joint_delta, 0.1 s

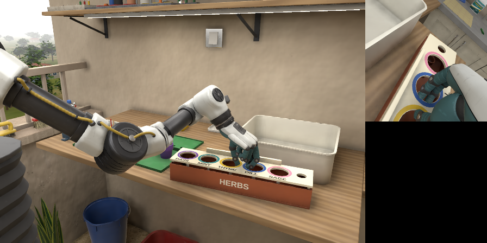R joints 24 45 69 5 -90 81, 419 -666 78, 5 1 -100, -12 -99 -1, 13, tips 17 32 124, 24 60 125, 7 60 125, -10 43 56, -22 42 51. Torso joints 402. Base. Camera -395 -735 479, 90 29 -31, 30 -95 -1

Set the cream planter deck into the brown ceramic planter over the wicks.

R493503508504503502487t503517494i498489496m499494498r500499501l500500500 B500500500
